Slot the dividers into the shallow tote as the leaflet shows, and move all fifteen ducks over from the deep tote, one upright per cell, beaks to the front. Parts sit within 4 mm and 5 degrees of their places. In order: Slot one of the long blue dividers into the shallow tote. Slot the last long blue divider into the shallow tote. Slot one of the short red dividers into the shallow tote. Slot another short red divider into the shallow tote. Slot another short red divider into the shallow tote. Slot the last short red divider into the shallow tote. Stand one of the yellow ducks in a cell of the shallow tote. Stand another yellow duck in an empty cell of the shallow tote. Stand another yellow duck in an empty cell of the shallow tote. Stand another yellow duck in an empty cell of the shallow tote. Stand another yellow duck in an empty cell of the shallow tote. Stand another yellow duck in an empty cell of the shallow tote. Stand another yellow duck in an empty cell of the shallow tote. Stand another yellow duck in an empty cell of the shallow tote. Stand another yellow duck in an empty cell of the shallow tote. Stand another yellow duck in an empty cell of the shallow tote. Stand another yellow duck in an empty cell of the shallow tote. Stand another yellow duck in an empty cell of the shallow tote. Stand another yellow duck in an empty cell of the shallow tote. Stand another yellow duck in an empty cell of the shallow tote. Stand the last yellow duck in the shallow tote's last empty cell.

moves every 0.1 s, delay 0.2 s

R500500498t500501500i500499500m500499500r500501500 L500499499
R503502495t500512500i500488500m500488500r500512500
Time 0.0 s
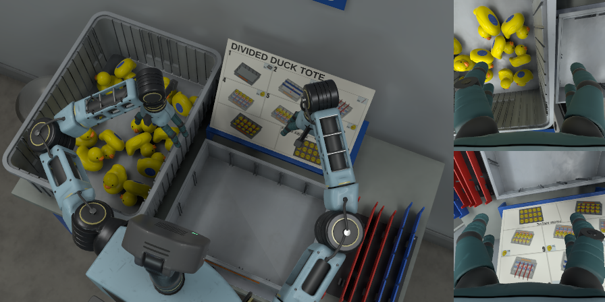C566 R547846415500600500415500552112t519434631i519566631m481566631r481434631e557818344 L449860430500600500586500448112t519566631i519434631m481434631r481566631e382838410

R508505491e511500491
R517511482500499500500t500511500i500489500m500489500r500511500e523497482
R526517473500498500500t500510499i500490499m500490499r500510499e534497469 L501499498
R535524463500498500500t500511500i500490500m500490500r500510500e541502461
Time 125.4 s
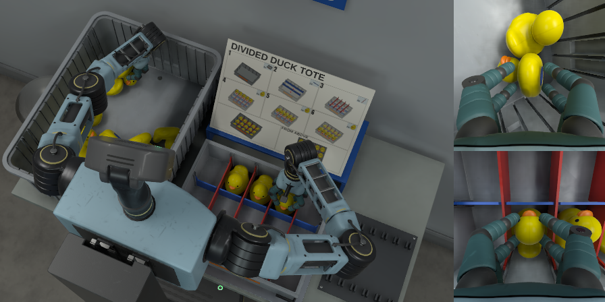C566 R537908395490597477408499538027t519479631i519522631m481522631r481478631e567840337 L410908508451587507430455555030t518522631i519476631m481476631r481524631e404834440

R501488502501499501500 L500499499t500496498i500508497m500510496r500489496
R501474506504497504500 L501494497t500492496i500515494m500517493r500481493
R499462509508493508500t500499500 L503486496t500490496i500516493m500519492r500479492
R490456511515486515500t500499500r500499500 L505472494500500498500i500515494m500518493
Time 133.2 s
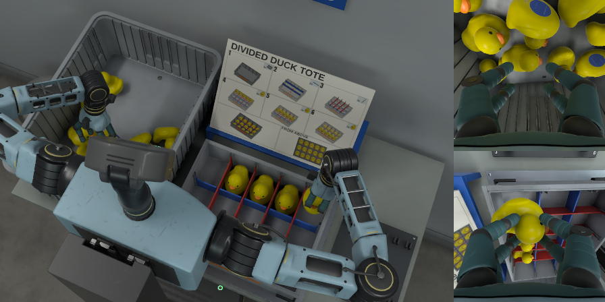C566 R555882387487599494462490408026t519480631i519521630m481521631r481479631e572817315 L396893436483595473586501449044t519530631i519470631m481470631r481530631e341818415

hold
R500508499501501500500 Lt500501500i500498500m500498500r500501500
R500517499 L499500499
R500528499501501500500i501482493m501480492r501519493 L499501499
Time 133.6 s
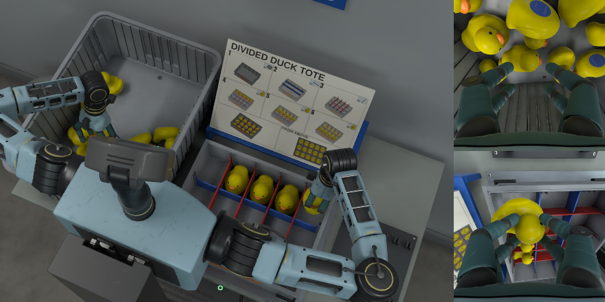C566 R555882387487599495462490408026t519480631i519521630m481521631r481479631e572818315 L396893436483595474586501449044t519530631i519470631m481470631r481530631e341818415

R499535499501501500500i501482493m501480492r501519493 L499502499
R500538499i501482493m501481492r501519493 L499507498499500501500
R499538498i501482493m501481492r501518493 L498514497497499502500
R500534499i501482493m501481493r501519493 L497524495496499502500
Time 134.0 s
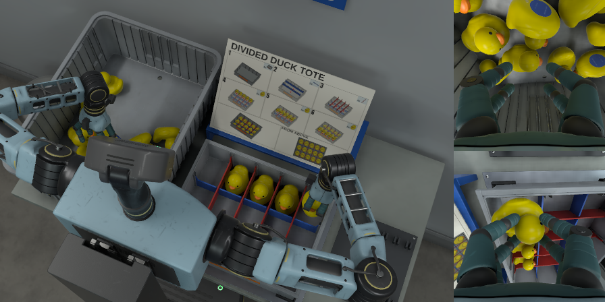C566 R555894387487599496461491409026t519480631i519521630m481521631r481479631e571822316 L396894436483595473586501449046t519531631i519468631m481468631r481531631e341818415

R499529499i501482493m501481493r501519493 L495531493496499502500
R499523499i501482493m501481493r501519493 L495530492
R499518499i501482493m501481493r501519493 L495524492
R500512499i501482493m501481493r501519493 L497516494
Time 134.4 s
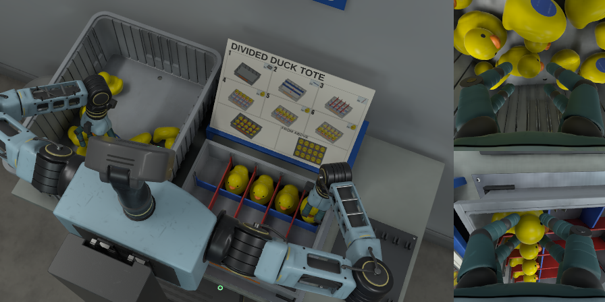C566 R555905387487599496461491409026t519480631i519521630m481521630r481479631e571827317 L394903434481593469587501450046t519531631i519468631m481468631r481531631e343823417

R500507499i501482493m501481493r501519493 L498510495
R500503499i501482493m501481493r501519493 L499505497
R500502499i501482493m501481493r501518493
Rt499511497i502482494m502481493r502519493
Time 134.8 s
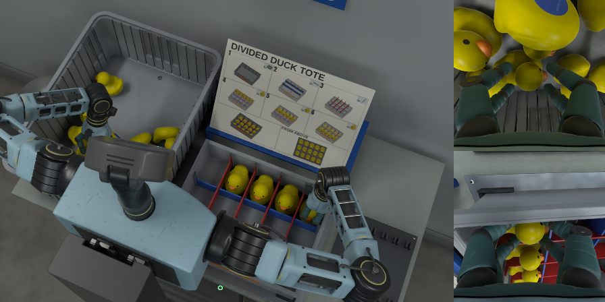C566 R555908387487599496461491409025t519480630i519521630m481521630r481479631e570828317 L393908432481593469587501450046t519531631i519468631m481468631r481531631e343824417

Ri502482494m502481493r502519493
Ri502482494m502481493r502518493
Ri502482493m502481493r502518493
Rt500506498i501491497m501490497r501510497 L500500499t500489500i500512500m500511500r500488500
R500503499t501500500i500500501m500499500r500500501
Rt500498500i500502500m500502500r500498500 L500501499t500489500i500512500m500512500r500488500
R500502499t500496500i500503500m500504500r500496500 L500501499t500499500i500503500m500502500r500497500
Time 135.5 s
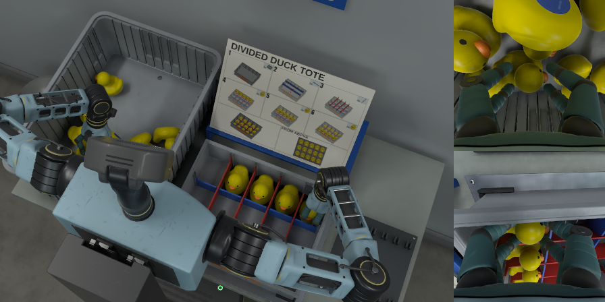C566 R555908387487599496461491409027t519479631i519522630m481523631r481479631e570828318 L393908432481593469587501450032t519524631i519475631m481475631r481524631e343824416

R501499499m500503500 Lt500496498i500509497m500508497r500491497
R501492499i500502500 Lt500491497i500516494m500516495r500484494
R502481500 L500495500t500488496i500519493m500519493r500481492
R502469500501500500500t500498500i500500501r500499500 L500487501
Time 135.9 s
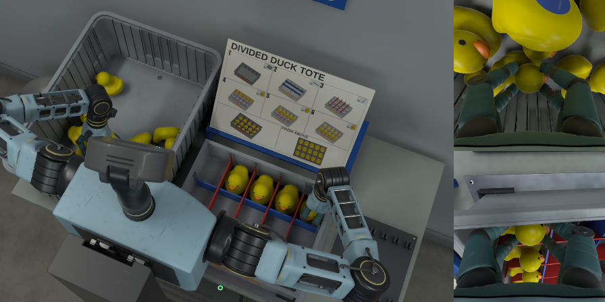C566 R555908387487599496461491409033t519476631i519525630m481526631r481476631e570828317 L393909432481593469587501450027t519521630i519478631m481478630r481522631e343824416

R499460504502501500500r500498500 L502474504m500517494
R491456508504501501500i500501500 L505459506
R481457514505501502500i500501500 L513447506500503498500
R472461519506501502500 L523440503499509495500
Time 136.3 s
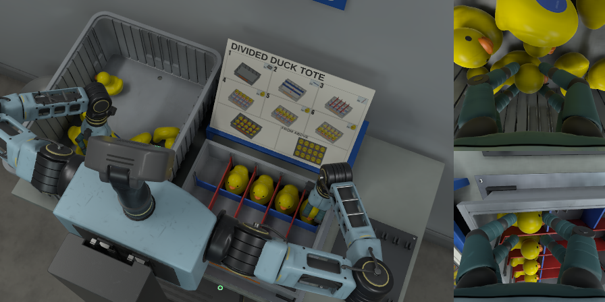C566 R555898388487599498460493409035t519474631i519526631m481526631r481474631e571822316 L394903433481593469587501450025t519520630i519479631m481478630r481521630e342821416

R466465522505500502500 L536440499499516492500
R463466524505500502500 L547445495499521490500
R462467524505501503500 L554450492499524489500e525507529
R463467525506501503500 L558453490499525488500e532511533
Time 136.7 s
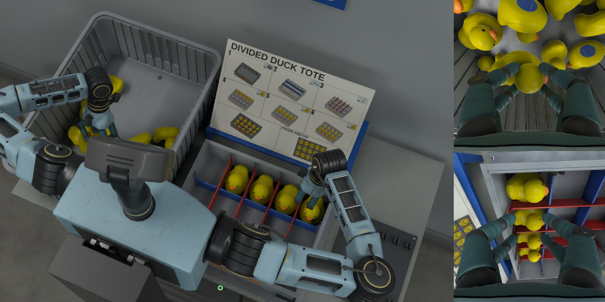C566 R546884395486599504459498409036t519474631i519526631m481526631r481474631e572825320 L403883434483594471580496440025t519520630i519479631m481478630r481521630e344820419

R462467524506501502500 L560454489499526488500e541510537
R462467524506501502500 L561455488500526488500e545502538
R463469523506500502500 L563460487500526488500e551489539
R466471521505500502500 L566466487501526489500e554485537
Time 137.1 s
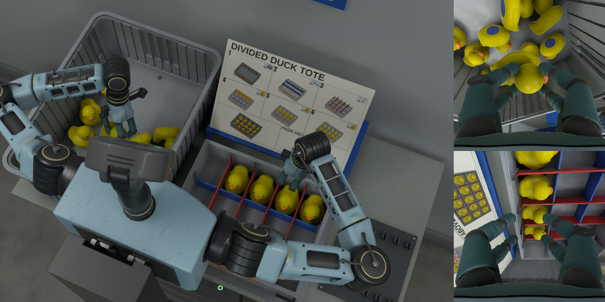C566 R533873405484598511458503409037t519474631i519526631m481526631r481474631e571831330 L423867430488596475558486419025t519520630i519479631m481478630r481521630e357823431

R472476517504500502500 L570476486501526489500e560485533
R479482512503501502500 L572486486502526489500e565490527
R487489507 L574496486503527489500
R493494503502500501500 L574503486503528489500
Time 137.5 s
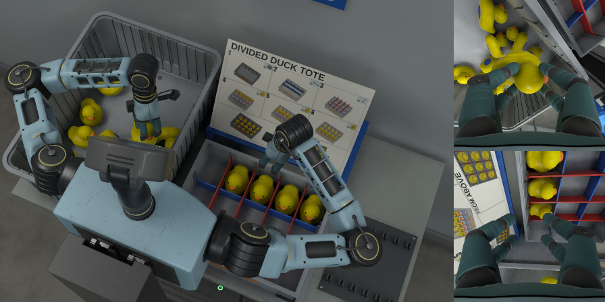C566 R523863413482597516458508410037t519474631i519526631m481526631r481474631e568835342 L446856426493597478528481406025t519520630i519479631m481478630r481521630e378818442

L568516486504528488500
L557535488504529488500
R499500499500500500500 L542550490504528489500
L527558493504524490500
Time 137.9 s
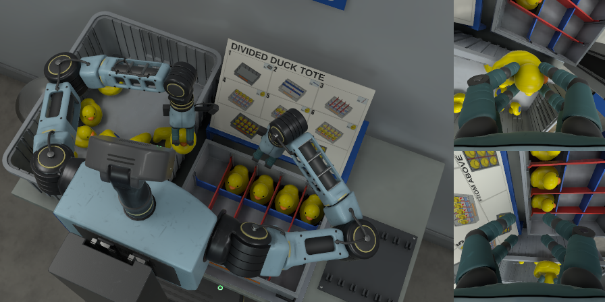C566 R520861414481597518457509410037t519474631i519526631m481526631r481474631e568835343 L470859421498598483493483402025t519520630i519479631m481478630r481521630e399820444

L516553496504519492500
L509541497503513494500
R499499499 L505526498
L502513499501503498500
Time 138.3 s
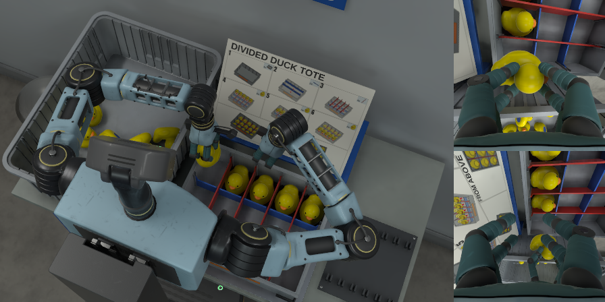C566 R520861414481597518457509410037t519474631i519526631m481526631r481474631e568835343 L480877419503599486465488407025t519520630i519479631m481478630r481521630e404828442

L500505499501501499500
hold
L499500499
hold
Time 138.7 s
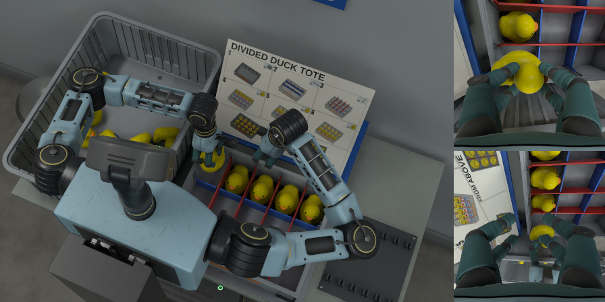C566 R520861414481597518457509410037t519474631i519526631m481526631r481474631e568835343 L481882418505599487461490408025t519520630i519479631m481478630r481521630e404830441

hold
hold
hold
R498499500
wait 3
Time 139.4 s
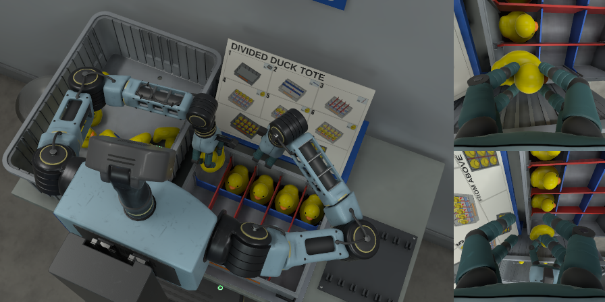C566 R520861414481597518457509410037t519474631i519526631m481526631r481474631e568835344 L481882418505599487461490408025t519520630i519479631m481478630r481521630e404830441

R499500499 L499507499
L499516499
L499528498500500501500
L499535499
L499538499
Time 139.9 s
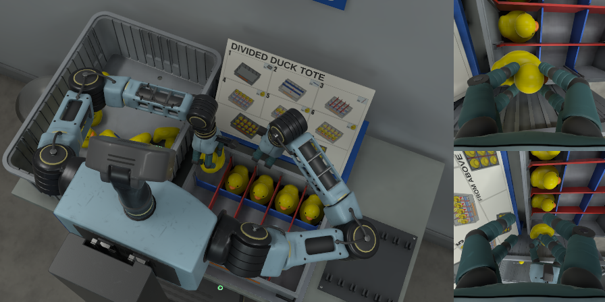C566 R520861414481597518457509410037t519474631i519526631m481526631r481474631e568835343 L481887418505599487461490408025t519520630i519479631m481478630r481521630e404832441

L499537499
L499533499
L498529499
L499523500
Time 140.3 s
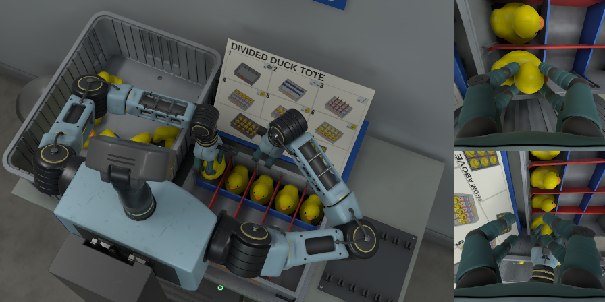C566 R520861414481597518457509410037t519474631i519526631m481526631r481474631e568835343 L481899418504599487461489408025t519520630i519479631m481478630r481521630e404838438

L499517499
L499511499
L499508499
hold
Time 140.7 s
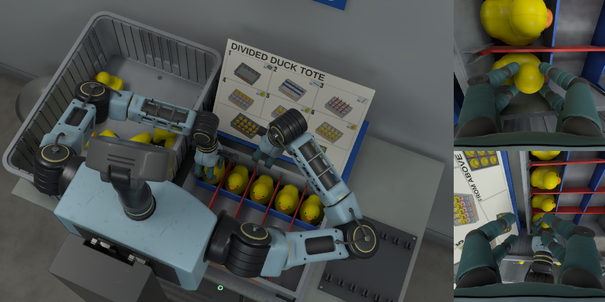C566 R520861414481597518457509410037t519474631i519526631m481526631r481474631e568835343 L481907418504599487461489408025t519520630i519479631m481478630r481521630e404840437

hold
hold
hold
Lt500495498i500509497m500509497r500491497
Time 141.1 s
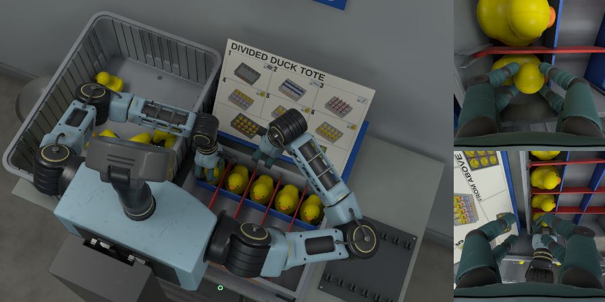C566 R520861414481597518457509410037t519474631i519526631m481526631r481474631e568835343 L481908418504599487461490408026t519521630i519478631m481478630r481522631e404841437

L499502500t500499500i500499500m500499500r500499500
L499501500t500502500i500498500m500498500r500502500
L499499500t500504500i500496500m500496500r500504500
L499492501t500505500i500496500m500496500r500504500
L498482502
L496465503500500501500i500497500r500502500
R499499499 L493450503499500501500t500502500r500502500
